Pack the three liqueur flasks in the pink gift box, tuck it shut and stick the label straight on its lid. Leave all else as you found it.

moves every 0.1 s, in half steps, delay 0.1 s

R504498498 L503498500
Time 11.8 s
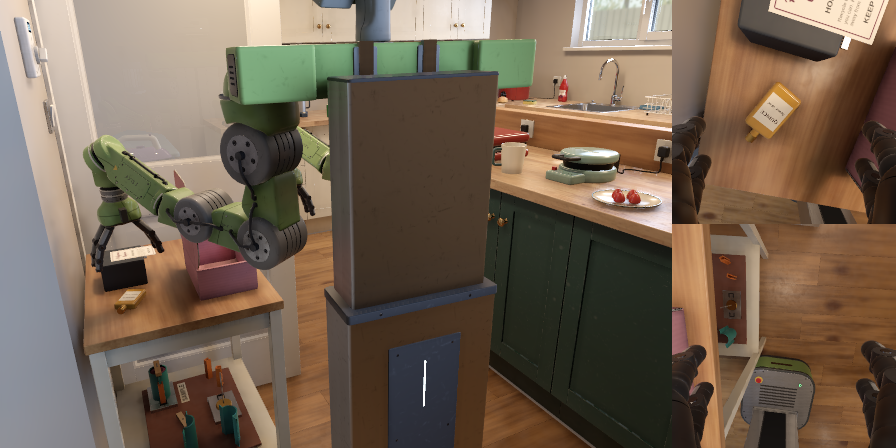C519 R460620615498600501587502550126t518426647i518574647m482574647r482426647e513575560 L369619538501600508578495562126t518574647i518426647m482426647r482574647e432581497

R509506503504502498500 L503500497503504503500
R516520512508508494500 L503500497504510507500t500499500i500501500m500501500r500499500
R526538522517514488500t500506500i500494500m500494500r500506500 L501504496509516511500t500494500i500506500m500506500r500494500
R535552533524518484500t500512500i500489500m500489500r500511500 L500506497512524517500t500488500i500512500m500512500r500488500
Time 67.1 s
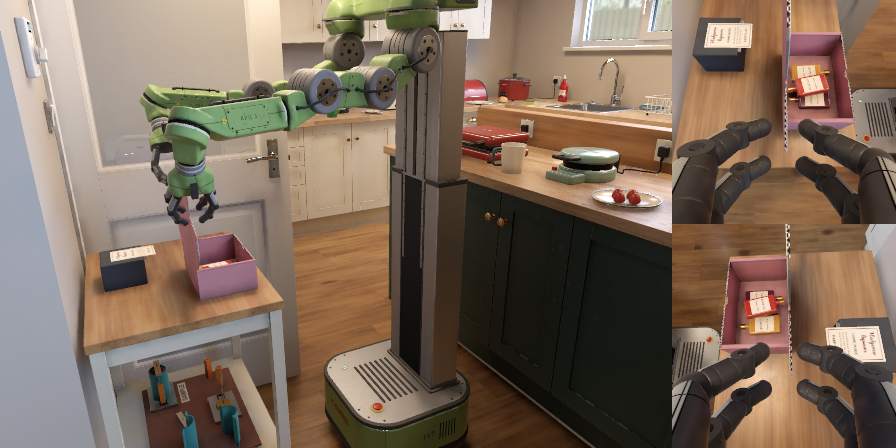C519 R379588604527583451411502455022t519481647i518519646m482519647r482481647e436532659 L416589523479583552592499539022t519519646i518481647m482481647r482519647e488523540

R505504497 L507498506
hold
hold
hold
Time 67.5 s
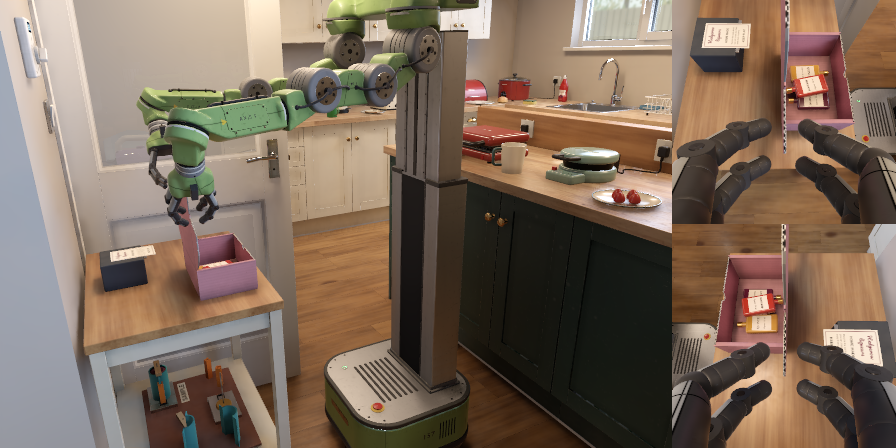C519 R379589603526583451411501454022t519481647i518519646m482519647r482481647e437533658 L416589523479583552592499539022t519519646i518481647m482481647r482519647e488523540

hold
Le503524505
R506498501 L506496508e505526507
L508496510
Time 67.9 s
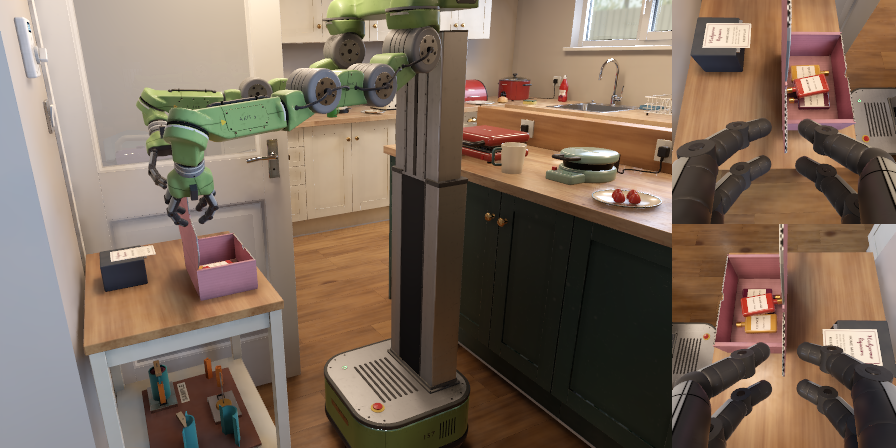C519 R379589603526583451411501454022t519481647i518519646m482519647r482481647e437533658 L416589523479583552592499539022t519519646i518481647m482481647r482519647e489526540

hold
hold
hold
R507506497 L504506509
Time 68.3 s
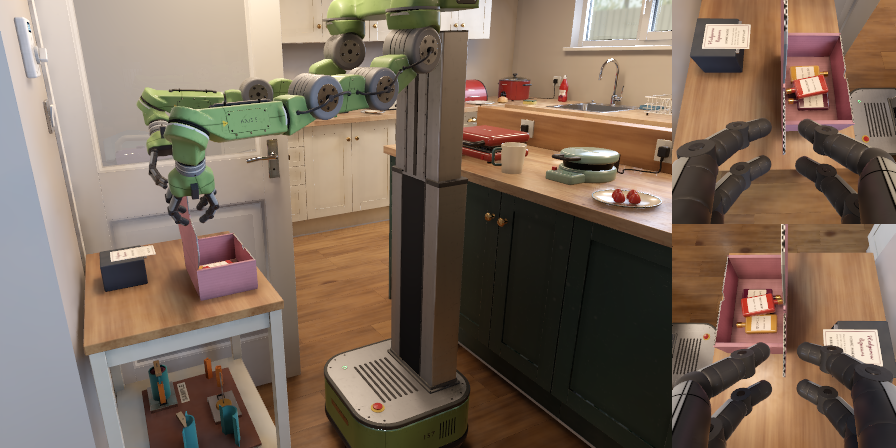C519 R379589603526583451411501454022t519481647i518519646m482519647r482481647e437533658 L416589524479583552592499539022t519519646i518481647m482481647r482519647e489527541

R510514492 L503516513
R513526487 L499526520498500502500
R514530483t500504500i500498500m500497500r500503500 L497530524t500498500i500503500m500503500r500497500
R515534481t500506500i500496500m500495500r500505500 L497534524t500496500i500505500m500505500r500495500
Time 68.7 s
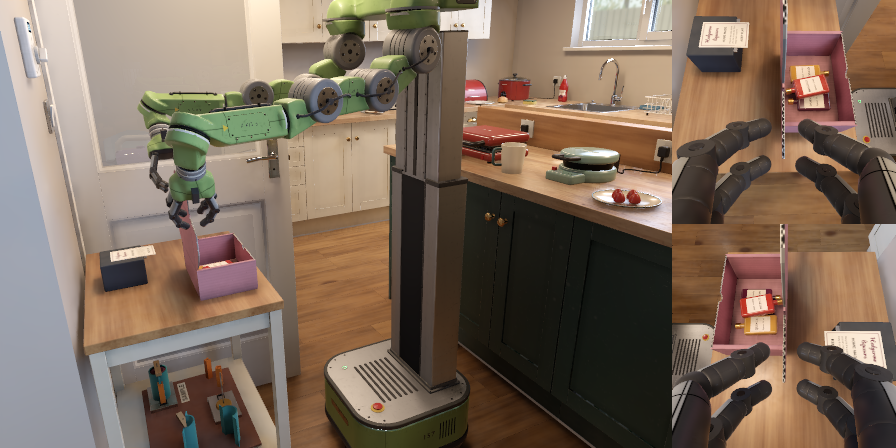C519 R381593600526583451411501454022t519481647i518519646m482519647r482481647e438536657 L415593526478583551592500539021t519519646i518481647m482481647r482519647e489532543

R515532481m500495500r500506500 L497532522500500500500t500495500i500505500m500505500r500495500
R514528483t500506500i500496500m500495500r500506500 L497528522t500496500i500505500m500505500r500495500
R511524488t500506500i500496500m500495500r500506500 L497522520t500496500i500505500m500505500r500495500
R508512494t499506500i500496500m500495500r500506500 L501512515t500496500i500505500m500505500r500495500
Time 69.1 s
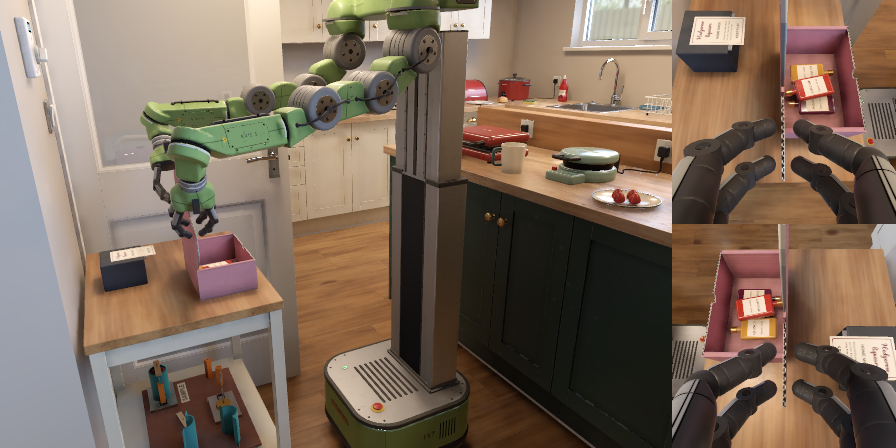C519 R383600596526583451411501454010t519488647i518515646m482513647r482487647e439539655 L414600530479583552592499539011t519514646i518487647m482486647r482513647e488534545

R507504497t499506500i500496500m500495500r500506500 L504504509t500496500i500506500m500506500r500495500
Ri500496500m500495500r500506500 Lt500496500i500506500m500506500r500495500
Rt500501500i500496501m500495500 L505498503t500496501i500501500m500506500r500494500
R503498503t500500499i500495500m500499499r500501499 Lt500496500i500500499m500501499r500499499
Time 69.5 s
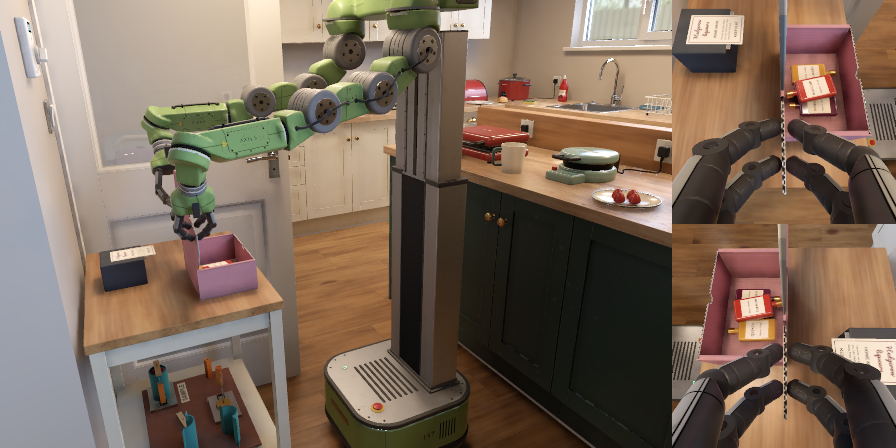C519 R383601595526583451411501454001t518493648i518511646m482509647r482493647e439539655 L413601531479583551592500539002t519509646i518491648m482492647r482509647e488535545

Rt500502499i500499500m500497499r500503499 Lt500499500i500504499m500503499r500497499
Rt500507497i500495497m500493496r500508496 Lt500497498i500510496m500508496r500492496
R505500503500502500500t500510496i500491495m500488495r500513494 Lt500494497i500514495m500513495r500488495
R507500504500508500500 L507498506500492500500t500494497i500512495m500512495
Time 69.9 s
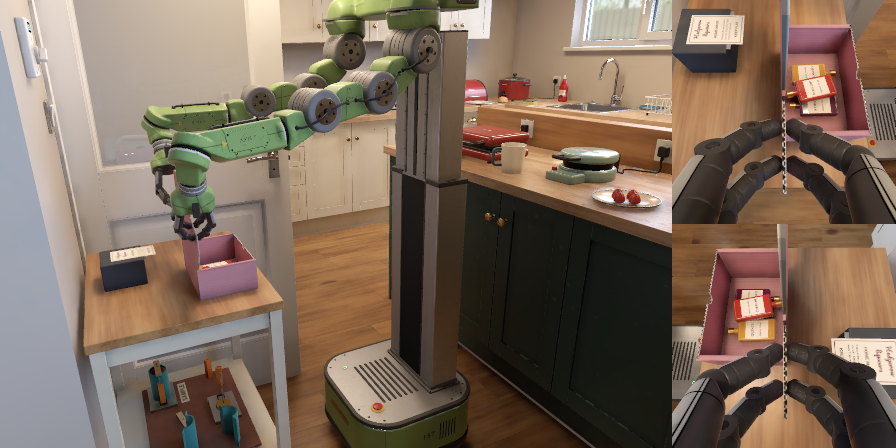C519 R383602595526583451411501455000t518494647i518509646m482508647r482494647e439539655 L413602531479583551592500539000t519507646i518492647m482493647r482508647e488535545

R511498505500516500500t500508497m500489496r500511496 L513498507500484500500t500495497m500510495
R517498506500526500500i500492497r500510496 L516498510500474500500i500510496m500510496r500489496
R521498507500534500500 L520498513500466500500e544564533
R521498507500540500500r500509496e553552518 L519498515500462500500i500509496m500510496r500490496e549564536
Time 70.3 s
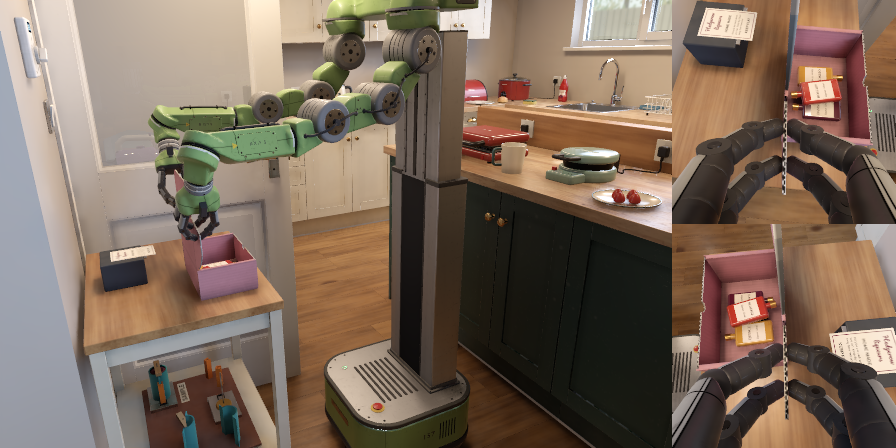C519 R385602596517583447404501471000t518494647i518509646m482509647r482495647e447547658 L415602532470583547584499555000t519508646i518493647m482493647r482507647e496545550

R521498505500540500500 L519498515500460502500r500491496
R520498503498540498500 L515498516500460500500t500494498i500508497
R520498503498540498500 L513498515502462498500
R518500500499538496500 L511498517505462497500
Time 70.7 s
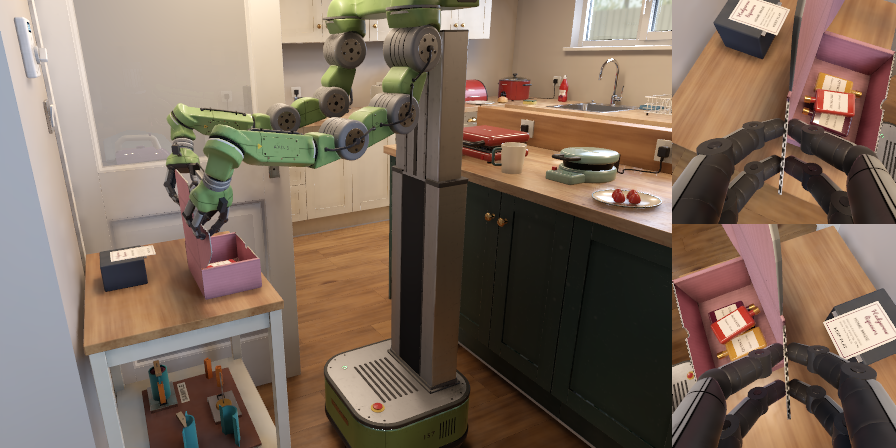C519 R388601597501583445400501499000t518495647i518509646m482509647r482495647e459556661 L418601534459584536565499576000t519509647i518494647m482492647r482507647e506555558

R519500498499538494500 L511498517507462497500
R521500497498538491500 L510498519509462496500
R521500497496538489500 L510498519511462496500
R520500494495536487500 L508498520513462497500
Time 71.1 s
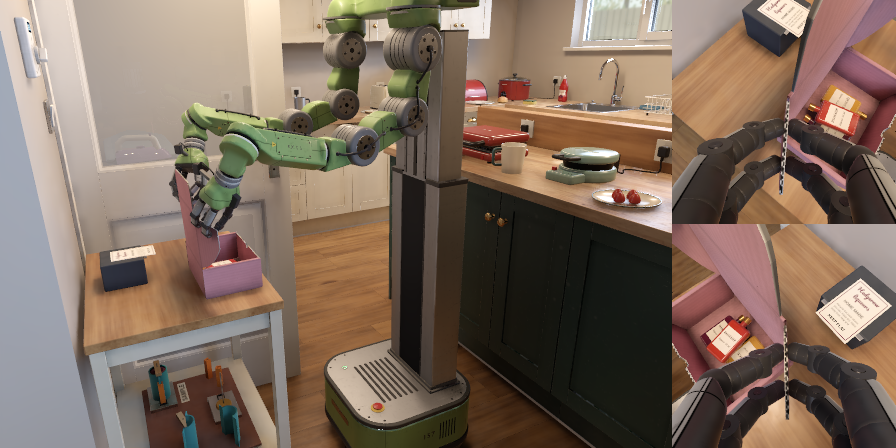C519 R392601597491583445404507526000t518495647i518509647m482509647r482495647e467560663 L420601537452583528542493591000t519509647i518494647m482492647r482507647e512560565

R520500494493536486500 L506500520513464497500
R520500494491536488500 L506500520515464497500
R520502492490536490500 L507500522514464501500
R522502493488536491500 L507500522515464506500
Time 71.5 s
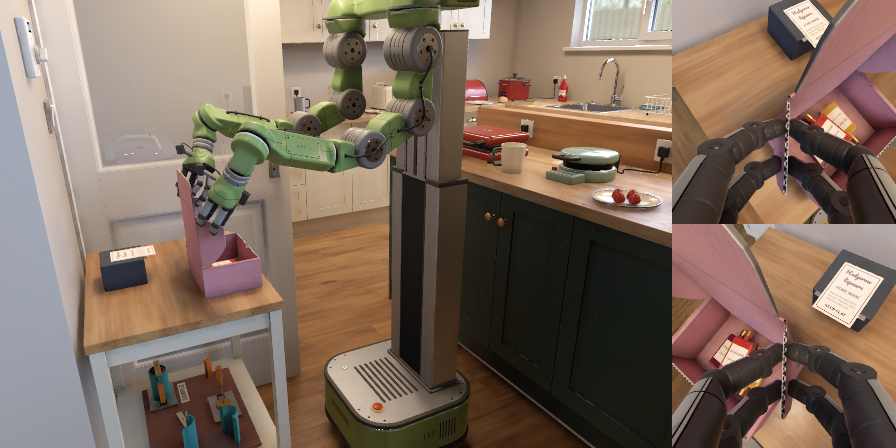C519 R395602596483581444415517550000t518495647i518510647m482509647r482495647e474562665 L422601540446581523516484597000t519508647i518493647m482492647r482507647e518563570

R524504493483536494500 L509502523515466507500
R526506494480534497500 L511504525516468512500
R528506494480532499500 L513504525515468516500
R528506494477530501500 L511506525514468520500
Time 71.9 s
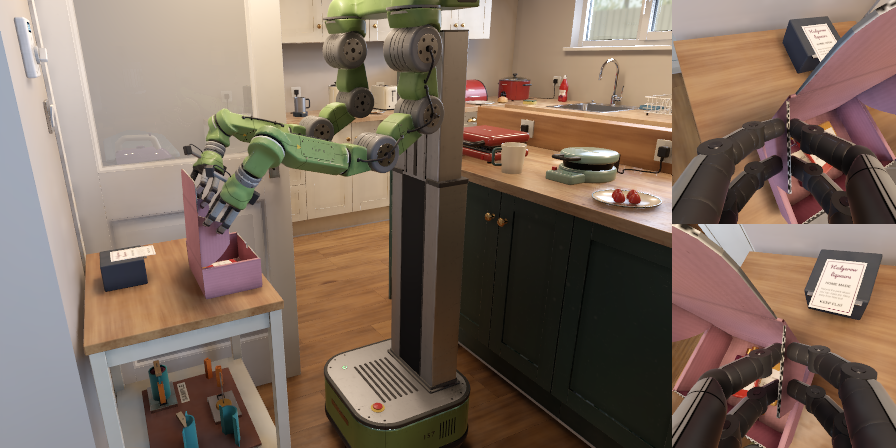C519 R399602594471575440430526567000t518495647i518510646m482509647r482494647e485567669 L423602544436575516494474596000t519509647i518493647m482493647r482508647e527568577

R526508494475528502500 L511506523514470522500
R527514498473518508500 L515512522511482525500
R530518505474508517500 L520516519505492532500
R531522509474498523500 L525520518498502534500
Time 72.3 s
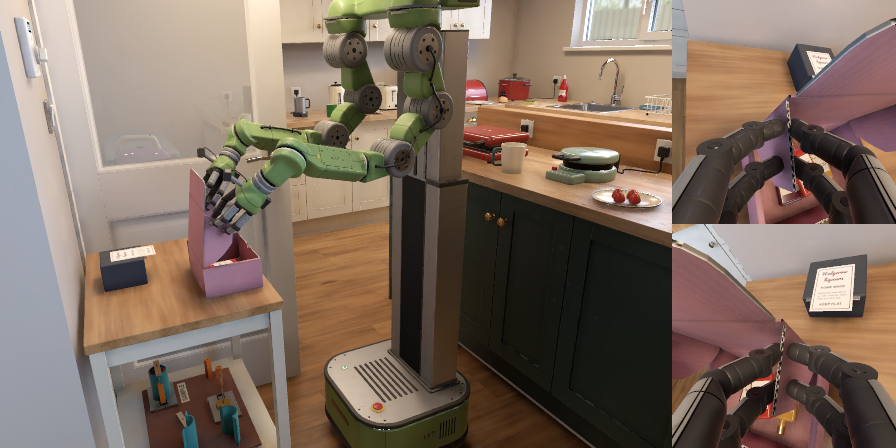C519 R404604594457561433438535571000t518494648i518510646m482509647r482493648e497572675 L426604548422561511485466593000t519509647i518493647m482493647r482509648e539573585

R533526510475490527500 L529524517493508537500
R533530510477488530500 L529528515491510539500
R530532511478490532500 L527530514491510539500
R529534509480492534500 L524532514488508536500
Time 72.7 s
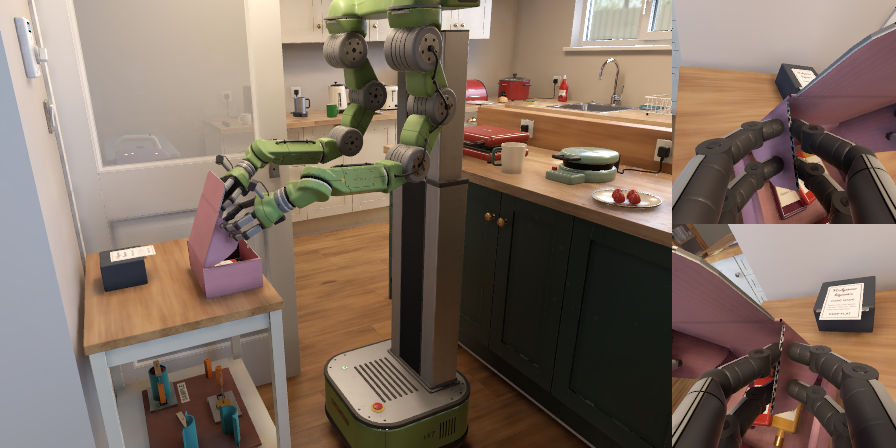C519 R410608597451540423428531562001t518493648i518510646m482509647r482492648e508578682 L432609550409540512499469595001t519510648i518492647m482493647r482510648e549579591

R527536508484494535500 L522534513484506533500t500492496i500508497m500509497
R523536509490492535500 L522534511481508530500
R518536510494490534500 L519532508477510528500
R513530507498490528500 L513526505479510522500
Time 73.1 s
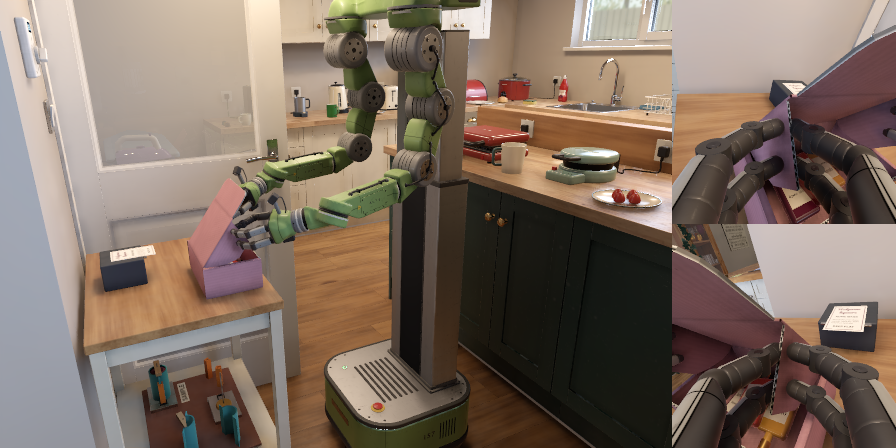C519 R414614600446521418419517557001t518493648i518510646m482509647r482492648e514584685 L437615552403521511508483598001t519510647i518492647m482493647r482510648e553583595

R509522504499492520500 L509520504484508515500
R506512501499496512500i500492497m500490496r500512494 L503510503490504508500
L501504504
hold
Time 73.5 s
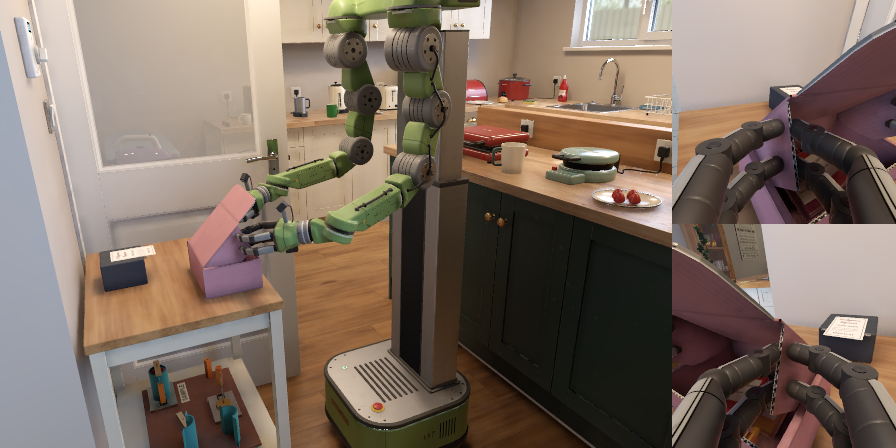C519 R415617601446515417417509555001t518493648i518510646m482509647r482493648e515585685 L438617552402516512511492599001t519510647i518492647m482493647r482510648e553584595

R502502498
Rm500490497r500511495 L499500504i500507497m500508497
Rt500508496i500493498m500491497r500510495 Lm500507497r500489495
Ri500494498m500492497 Lt500495497i500505498m500505498r500492496
Rt500507496 Lt500498499i500502499m500502499r500497499
Ri500495498m500493498r500509496 Lt500501500i500499500m500500501r500501500
Rt500507497 Lt500501500m500499500r500502500
Lt500502500i500498500m500498500r500502500
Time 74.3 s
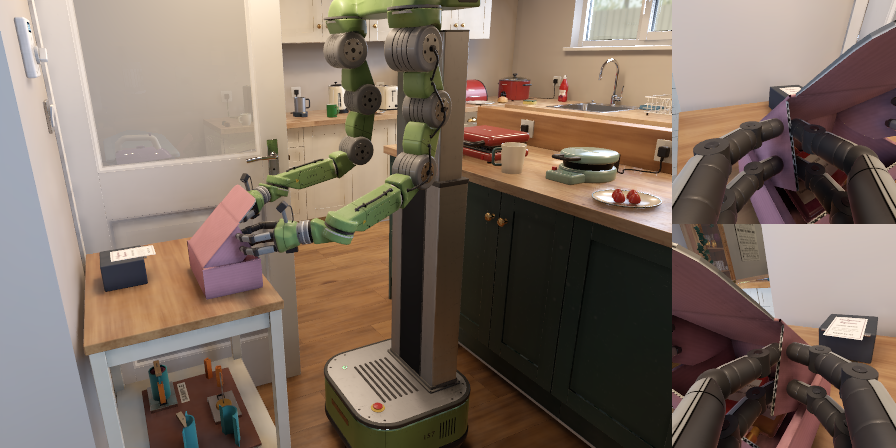C519 R415617601446515417417509555001t518493648i518510646m482509647r482493648e515585685 L438617552402516512511492599004t519511647i518491647m482492647r482511648e553584595

Lt500503500i500497500m500497500r500502500
Lt500505500i500494500m500493500r500506499
Lt500510500i500487500m500486500r500510499
Lt500513499i500482499m500480499r500513498
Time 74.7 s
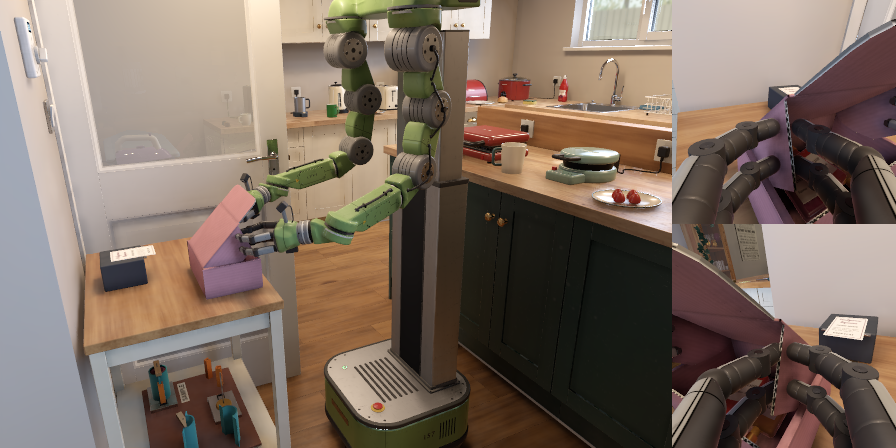C519 R415617601446515417417509555001t518493648i518510646m482509647r482493648e515585685 L438617552402516513512492599015t519516647i518486647m482486647r482516647e552584595

R502502498500498500500 Lt500509499i500488500m500485499r500510499
Li500494500m500494500
Lr500502500
Li500501500m500502500
Ri500496499m500493498 Lm500502500
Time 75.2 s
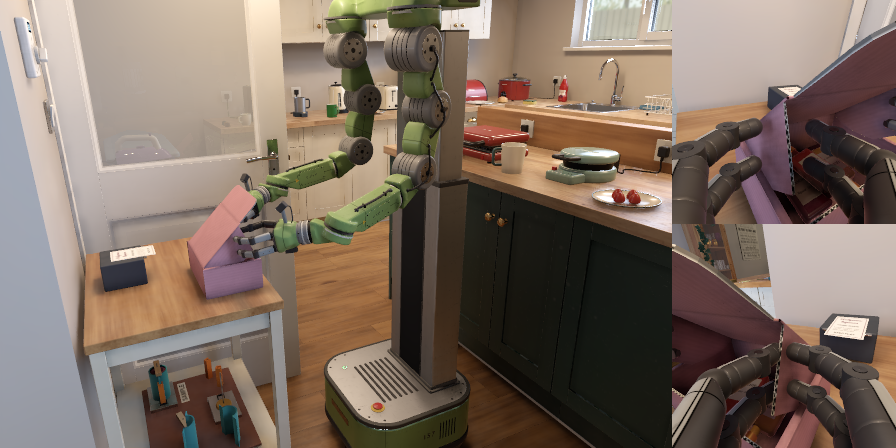C519 R415617600447515417417509555001t518493648i518510646m482510647r482493648e515585685 L438617552402516513512492599035t519525646i518475646m482474646r482525647e552584595

hold
L504498501
L508498502
L523496509
L537492517
L546488513502500498500
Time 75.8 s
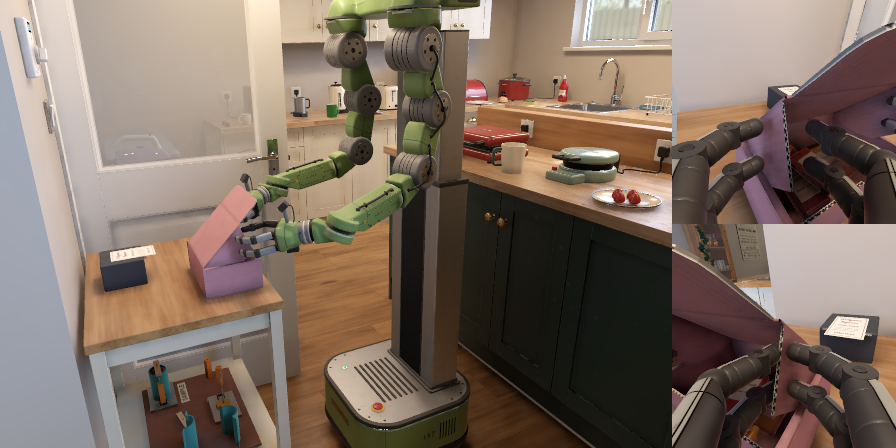C519 R415617600447515417417509555001t518493648i518510646m482510647r482493648e515585685 L441617554402516513512492599034t519525646i518475646m482475646r482525647e555583598

L543486500504500493500
L521484464506498481500
L498482430511496472500t500498500i500502500m500502500r500497500
Ri500497499 L481480412512494466500t500496500i500505500m500504500r500495500
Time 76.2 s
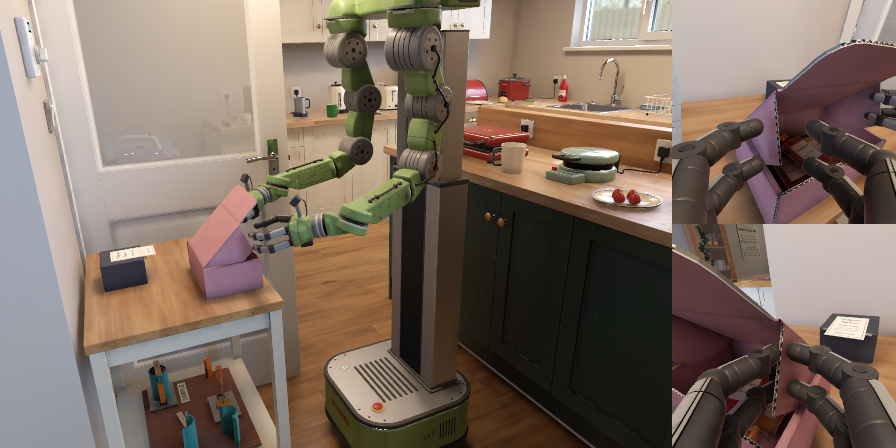C519 R415617600447515417417508555000t518493648i518510646m482510647r482493648e515585685 L447614550404524513510487599034t519525646i518475646m482475646r482525647e554582598

L475480412513492462500t500496500m500504500
L469478421513492462500t500496500i500505500m500504500r500495500
L462478434513494462500t500496500i500505500m500504500r500495500
L445476453513494462500t500496500m500504500r500495500
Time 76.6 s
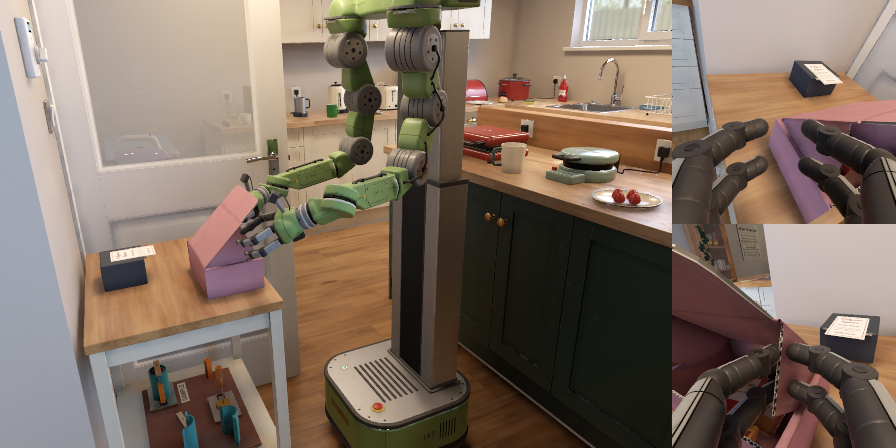C519 R415617600447515417417508555000t518493648i518510646m482510647r482493648e515585685 L441611532413547512501476597024t519520646i518480646m482479646r482520647e542578583

L432476476512492464500t500499500i500501500m500501500r500499500
L422478509512492464500t500497499i500505498m500505498r500495498
L419484539513492462500t500499500i500501500m500501500r500499500
L427492559513494462500i500503499m500503499r500497499
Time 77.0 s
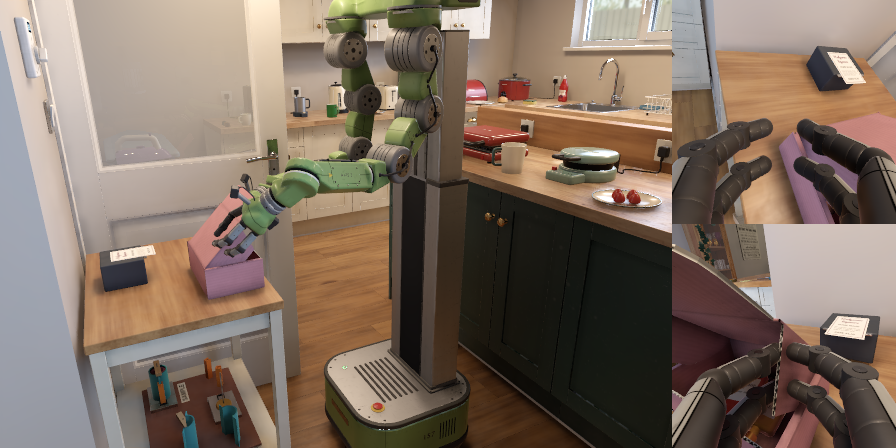C519 R415617600447515417417508555000t518493648i518510646m482510647r482493648e515585685 L427607530427567514489468594017t519517646i518484646m482483646r482516646e527571572

L439498568514494464500t500498500i500503500m500503500r500497500
L452504573514494464500r500496499
Rt500505498i500498500m500495499r500506497 L461510573514494464500t499500500i500499500m500499500r500501500
Rt500502499i500499500m500498500r500502499 L467512574516494465500t500501501i500497501m500498501r500503501
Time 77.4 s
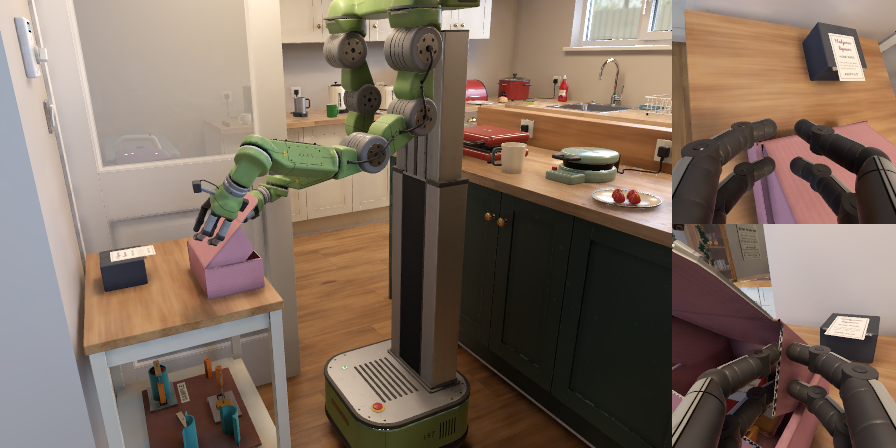C519 R415617600447515417417508555000t518493648i518510646m482510647r482493648e515585685 L415608544447582519475463590012t519515646i518487645m482486645r482512645e513563571

Rt500499500i500501500m500501500r500499500 L471514573516494467500i500497501
Rt500499500r500499500 L479516565513496470500
Rt500498500i500503500m500502500r500498500 L488514553510496476500
Rt500498500i500503500m500503500r500498500 L495508532506498485500
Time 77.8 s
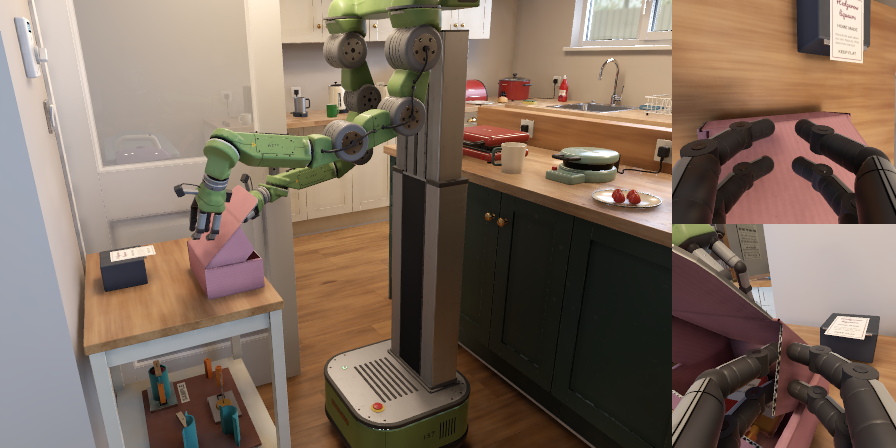C519 R415617600447515417417509555003t518491648i518511646m482511647r482492648e515585685 L409612558466590526463461585016t519516647i518484646m482484646r482515646e501555572

Rt500493499i500507500m500506500r500493499 L501504513
Rt500489499i500511500m500512499r500489499
Rt500486499i500516501m500516500r500485499
Ri500512501m500511500
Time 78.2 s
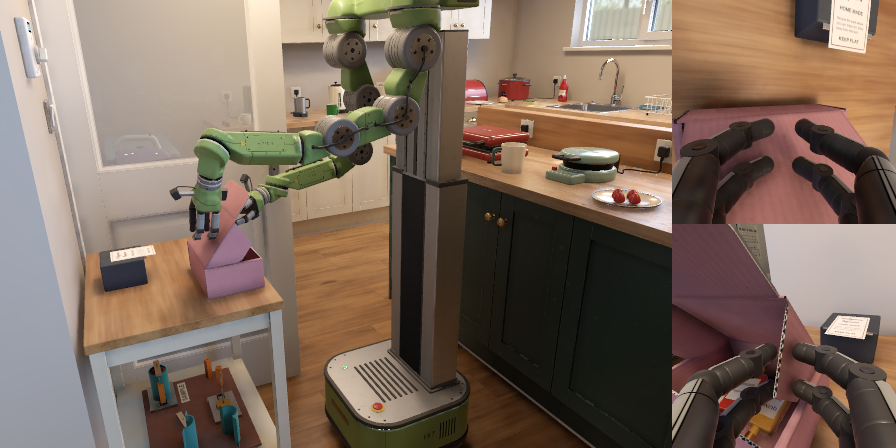C519 R415618600447515416417509554019t518483647i518519646m482519647r482484647e515585685 L409613561470591528461462584016t519516647i518484646m482484646r482516646e500554572

Ri500506500m500504500 Lm500500501
R503498503i500500499
R509496504i500498500
R526494512 Lm500499501
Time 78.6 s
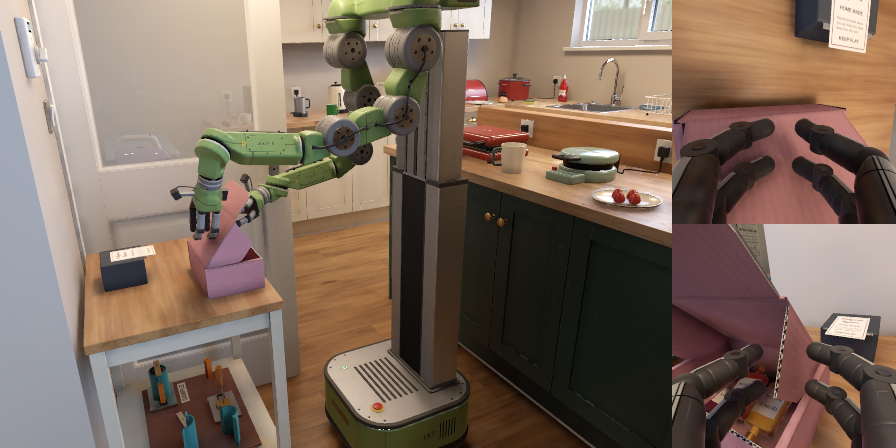C519 R415617600447515416417509554035t518475647i518526646m482526647r482475647e516585685 L409613561470591528461462584016t519516647i518484646m482485647r482516646e500555572

R540488522500498502500
R537468527502490511500
R527442527504480519500t500504500i500497500m500497500r500503500 Lm500498500
R518414529505470530500t500506500i500495500m500495500r500506500
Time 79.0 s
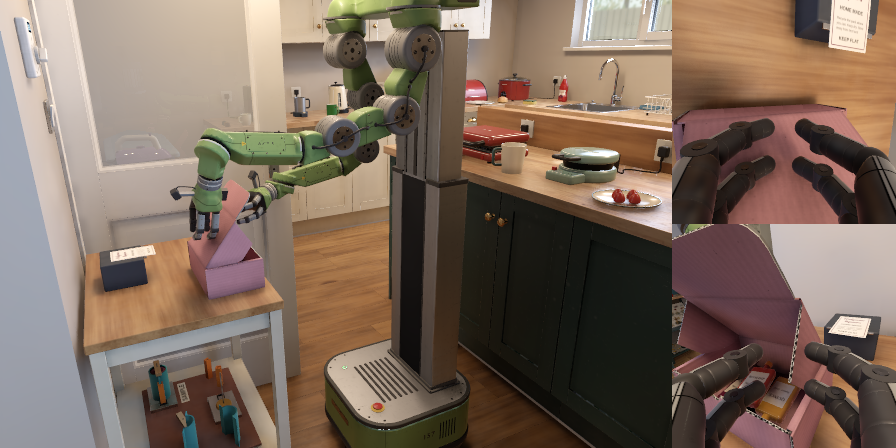C519 R422612605450514414414504551034t518475647i518525647m482526647r482475647e523584687 L409613561470591528461462584016t519516647i518484646m482485647r482516646e500555572

R514392530505464540500i500495500m500495500 Lm500498500
R516380520510462545500t500502500i500498500m500499500r500502500
R519380504516462547500t500505498i500494498m500494498r500506498
R526400475527462545500t500500499i500498500m500498500r500501500
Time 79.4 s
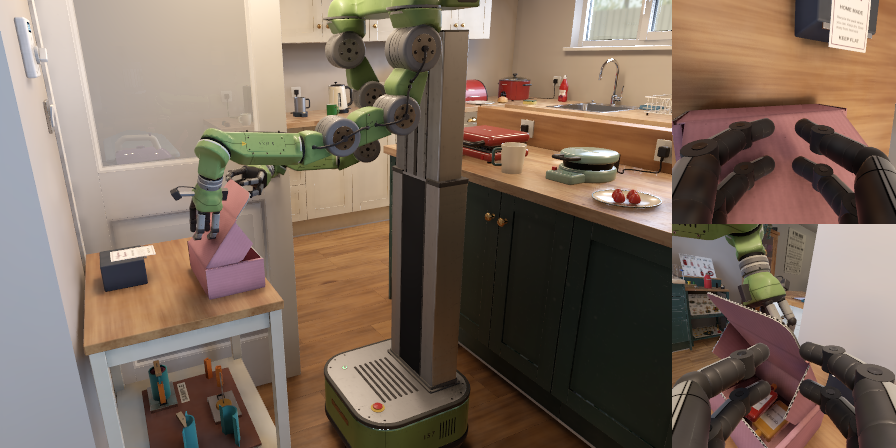C519 R426590609470508405407476528024t518481647i518521647m482521647r482480647e520583684 L409613561470591528461462584016t519516647i518484646m482484646r482516646e500555572

R532428448533464543500
R535456428539466538500t500498501
R535476420541468534500
R533492419544468533500
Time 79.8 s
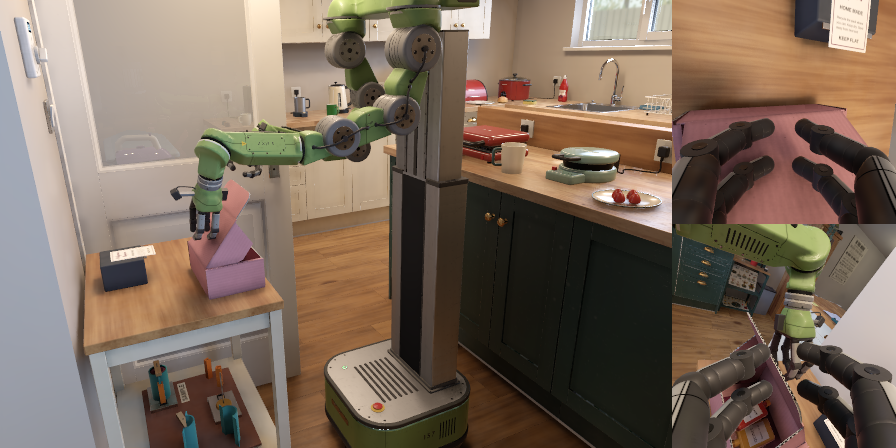C519 R433578598489526404415447495022t518481646i518519647m482519647r482481647e509582682 L409613561470591528461462584016t519516647i518484646m482484647r482516646e500555572

R529502427540472530500
R520508449526480520500
R512510474514490509500
R506508491505496503500
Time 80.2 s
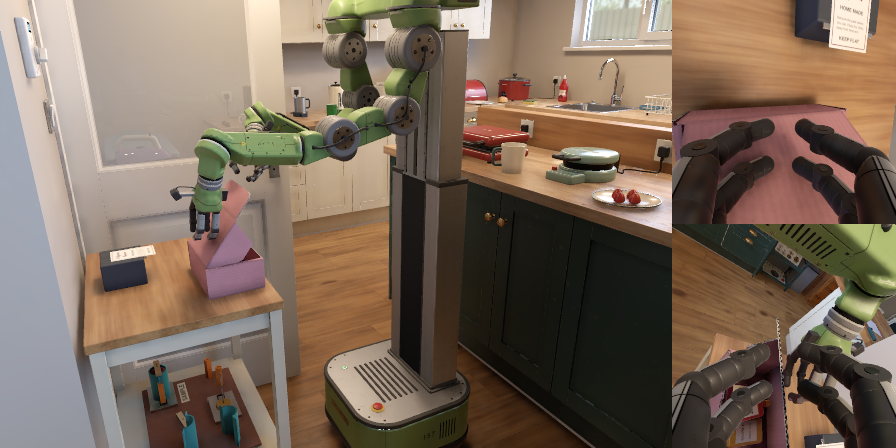C519 R438579585498547412429437468022t518481647i518519647m482519647r482481647e500580677 L409613561470591528461462584016t519516647i518484646m482484647r482516646e500555572

R504502501
hold
hold
R497508493500498500500
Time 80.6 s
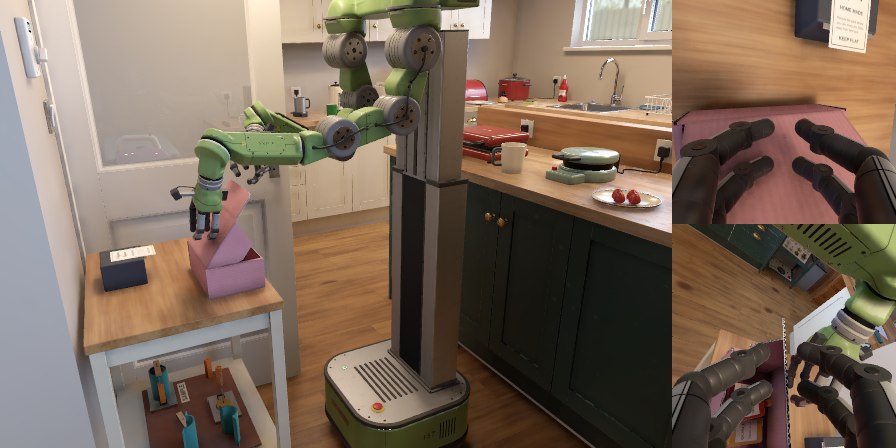C519 R438580585498548412430437467022t518481647i518519647m482519647r482481647e500580677 L409613561470591528461462584016t519516647i518484646m482484647r482516646e500555572

R491518484500496500500
R486528478
R483534476500498500500t500503500i500497500m500497500r500503500
R483534476t500506500i500495500m500495500r500505500
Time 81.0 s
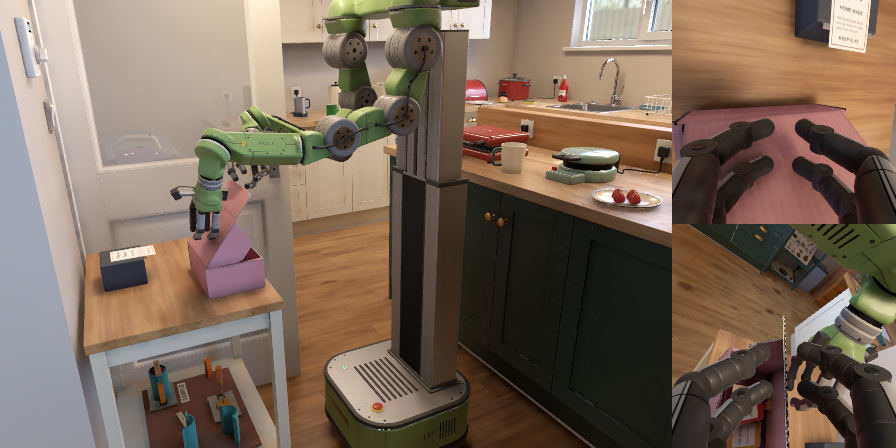C519 R436585581500548412430437465022t518481647i518519647m482519647r482481647e497580675 L409613561470591528461462584016t519516647i518484646m482484647r482516646e500555572

R485530478i500495500r500505500
R487524485t500506500i500495500m500495500r500505500
R492516490t500506500i500495500m500495500r500506500
R497510495t500505500i500495500m500495500
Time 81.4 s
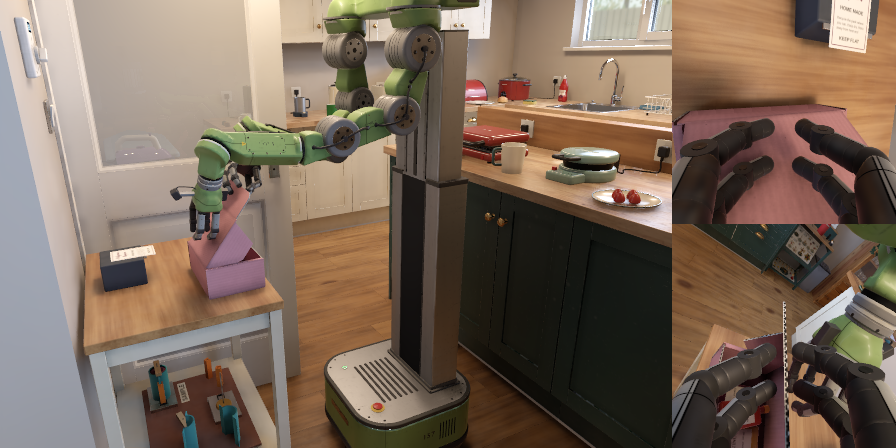C519 R432591577501548412430437465009t518488647i518514647m482514647r482486647e494581673 L409613561470591528461462584016t519516647i518484646m482484647r482516646e500555572

R500504498t500506500i500494500m500495500r500506500
R502502500497500505500t500505500i500494500m500495500r500506500
R506502501495500513500i500499500m500495500r500506500 L504498501
R507504504491500523500t500502499i500497499m500498499r500502499 L504498499502498500500
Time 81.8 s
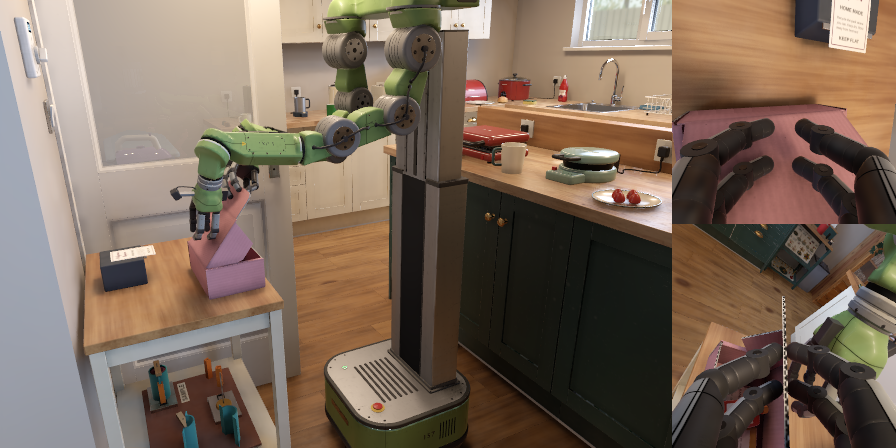C519 R432592576500547412432435466000t518493647i518510648m482509647r482492647e495581673 L409613561470591528461462584016t519516647i518484646m482484647r482516646e500555572

R509508504485500529500t500514492i500478488m500480489r500519489
R509510504482500533500t500525483i500461473m500465475r500536474 L504496499500498500500m500500501
R509510504482500535500t500532477i500452460m500457465r500545462 L504496499
R509510504481500537500t500530478i500453461m500459467 L502496498500498500500
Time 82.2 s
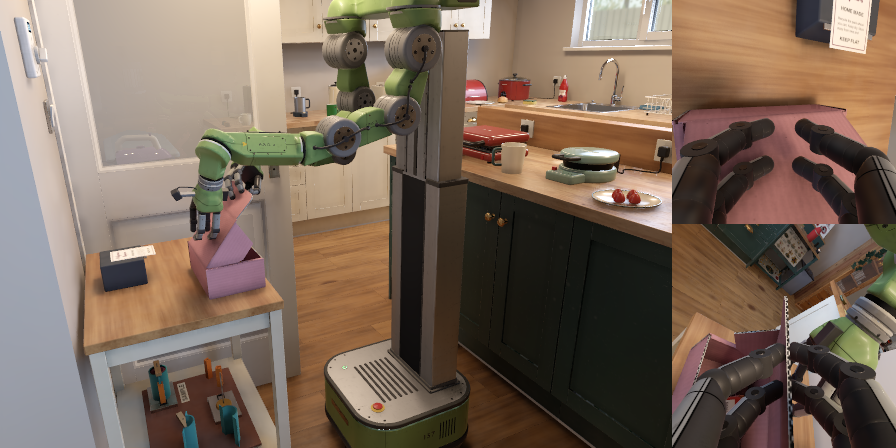C519 R433594576491537407447419473000t518497645i518509647m482506645r482493646e503584678 L410613560470591528460461583016t519516647i518484646m482483647r482516646e501555572

R509512506481500537500t500529479 L502498498m500500499
R509514506483502537500t500528480i500454463r500544464
R507516504483502537500
R507516504483500539500
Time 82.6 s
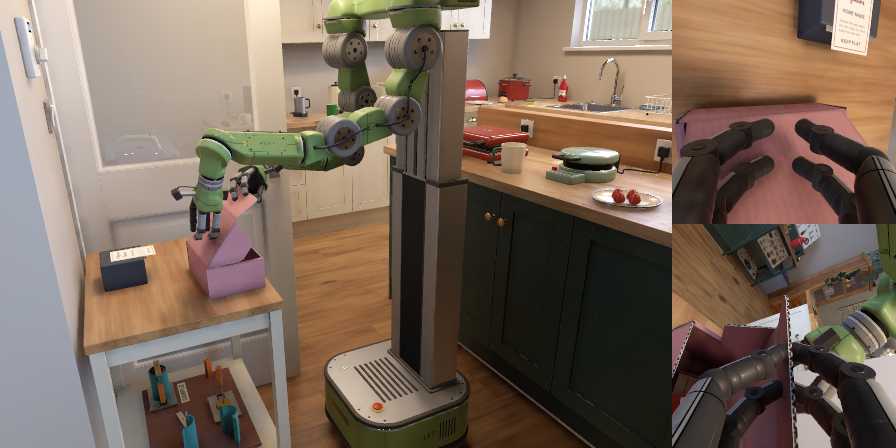C519 R435596577483521404469406485000t519498645i518510647m482505645r482493646e509586682 L410613560469591528459461583016t519516647i518484646m482484646r482516646e501555572

R507518504483500539500
R505520503483500539500
R506520501483500539500
R504520501483500539500
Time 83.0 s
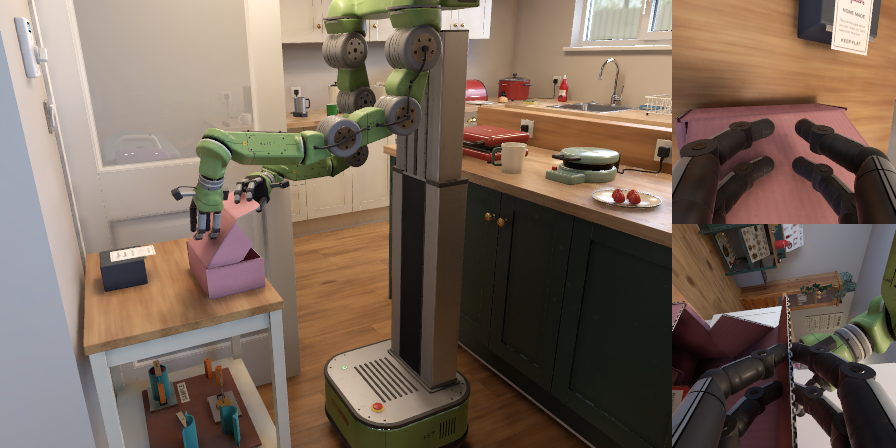C519 R436600578480504402494400497000t519498645i518510647m482505645r482493646e510587684 L410613560469591528459461583016t519516647i518484646m482484646r482516646e501555572

R502520500483500537500
R500520500483500537500
R498518500483500539500
R498518498483502539500 Lm500500501
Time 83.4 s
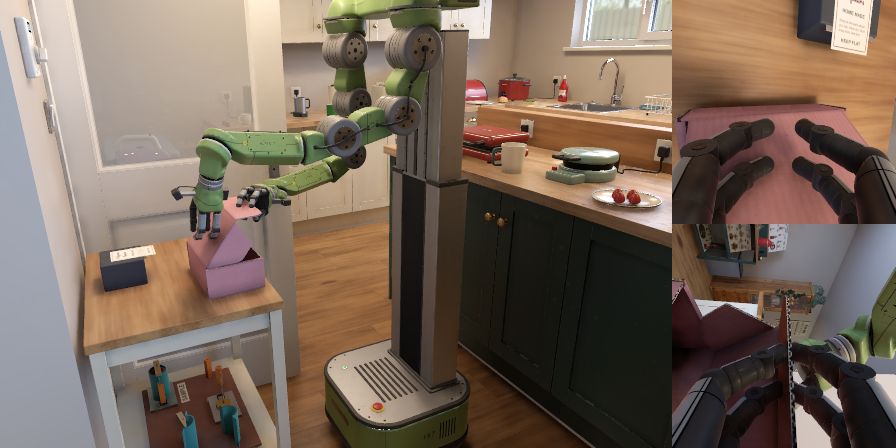C519 R436604578482486403519402510000t519498645i518510647m482505645r482493646e506588681 L410613560469591528459461583016t519516647i518484646m482484646r482516646e501555572

R497518497483502537500
R497514497487500530500t500527481i500453462m500460468
R496508499491500521500t500521487i500462474m500468478r500536475
R500498500502500500500t500508496i500485493m500488494r500514493
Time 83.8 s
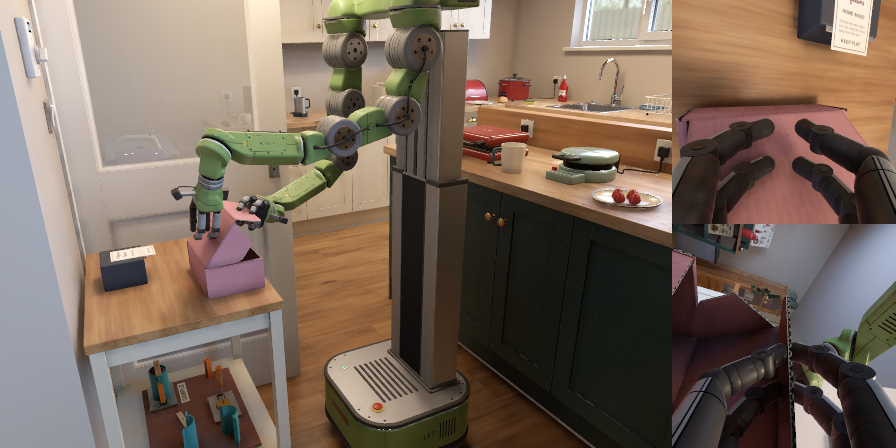C519 R435607577486472405540411521000t519498645i518510647m482506645r482493646e499588675 L410613560469591528459461583016t519516647i518484646m482485647r482516646e501555572

R504490501510500482500t500499500i500500501m500501500r500500501
R505484503515500473500t500499500i500501500r500499500 Lm500498500
R506482501517500469500t500498500i500501500m500501500r500498500
R504482501518502465500t500498499i500501499m500500499r500498499
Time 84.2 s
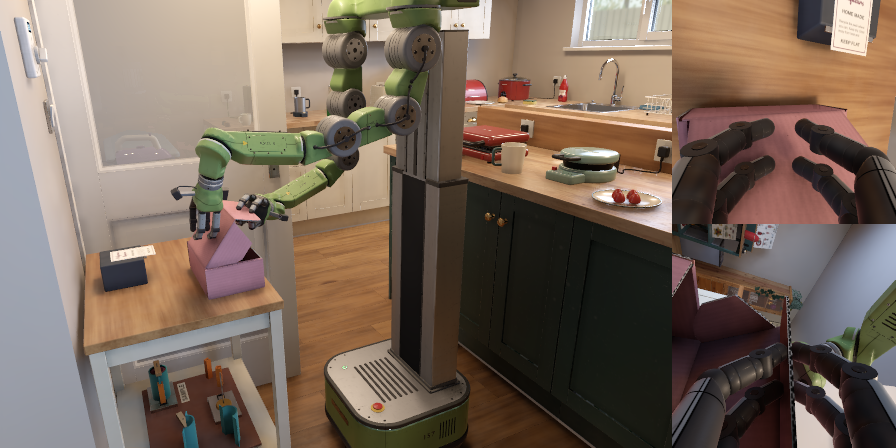C519 R435605578483480403528405514001t519496645i518513648m482509646r482492647e505588680 L410612560469591528459461583016t519516647i518484646m482484647r482516646e500555572

R504484501518502465500t500493500i500504499m500504500r500494500
R506484501516500467500t500487501i500510499m500512500r500488500
R507486506515500471500t500485502i500514499m500517500r500487501
R520490519510500482500t500488501i500512498m500514500r500490500 Lm500498501
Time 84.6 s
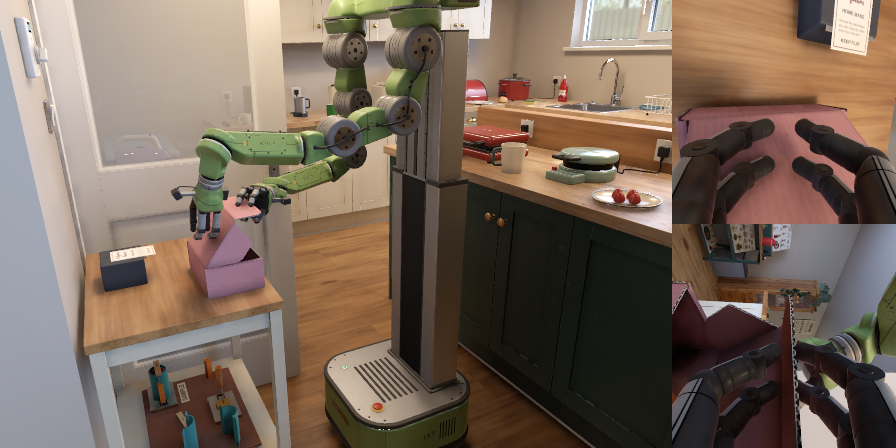C519 R436603578480498402504400502017t519487646i518519647m482515646r482485646e510588683 L410613560469591528459461583016t519516647i518484646m482485646r482516646e500555572

R536494533m500505500
R546496541500500498500i500500499
R546494541501500496500t500503500i500498501r500503500
R539486534504500493500t500504500m500501500r500505500 Lm500498501
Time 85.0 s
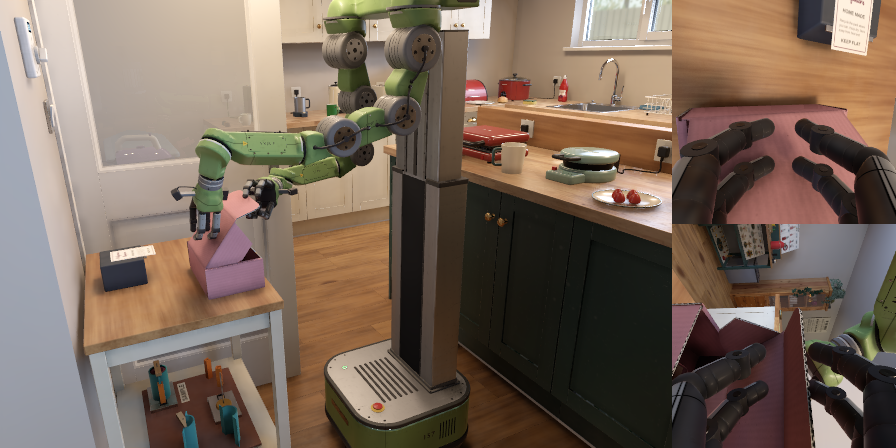C519 R443602584480503402498400498034t519478646i518528645m482525646r482477646e520586690 L410613560469591528459461583016t519516647i518484646m482484647r482516646e501555572

R528474523505498489500t500504500i500497501
R515462507506494491500t500504500i500496500r500505500
R503454495509492496500t500504500i500495500r500505500
R495446485508490502500t500504500i500495500r500505500
